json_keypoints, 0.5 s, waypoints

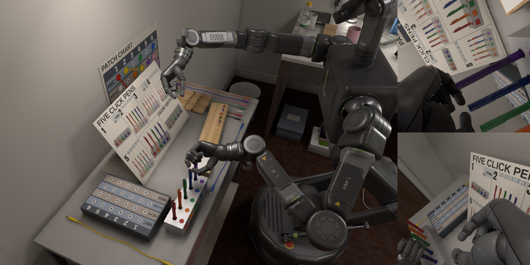R 629 92 1058, -44 72 -53, 89 42 -17, 4, tips 15 33 124, 16 61 125, 6 43 75, -10 40 66, -21 39 60. L 555 324 938, 68 68 -27, -70 71 3, 3, tips 18 -34 106, 18 -61 108, 6 -43 74, -10 -40 66, -21 -39 59. Base. Camera 441 916 1695, 10 -71 -70, -99 -14 0
{"right": {"points": [681.6, 5.1, 1122.0, 618.4, 87.1, 1060.1, 639.9, 97.0, 1056.0], "thumb": [14.8, 32.8, 124.3], "index": [15.9, 60.5, 125.2], "middle": [6.4, 43.2, 74.6], "ring": [-10.1, 39.9, 65.9], "little": [-21.0, 38.7, 59.7]}, "left": {"points": [473.7, 241.8, 970.3, 547.1, 332.0, 938.6, 563.4, 315.5, 937.9], "thumb": [17.5, -33.8, 106.3], "index": [18.2, -60.6, 108.3], "middle": [6.4, -43.5, 73.7], "ring": [-9.8, -40.3, 65.8], "little": [-21.3, -39.0, 59.3]}, "base": [0.0, 0.0, 0.000]}

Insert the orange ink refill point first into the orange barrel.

{"right": {"points": [681.7, 4.9, 1122.0, 618.4, 86.8, 1060.0, 640.2, 96.9, 1056.0], "thumb": [15.0, 33.0, 124.4], "index": [15.9, 60.6, 125.2], "middle": [6.4, 43.1, 74.6], "ring": [-10.2, 39.9, 65.7], "little": [-21.2, 39.5, 58.9]}, "left": {"points": [431.7, 57.9, 970.5, 513.5, 140.2, 937.4, 528.5, 121.6, 937.0], "thumb": [17.6, -33.2, 106.4], "index": [18.1, -60.8, 108.2], "middle": [6.4, -43.6, 73.9], "ring": [-9.8, -40.4, 65.9], "little": [-21.1, -39.1, 59.0]}}
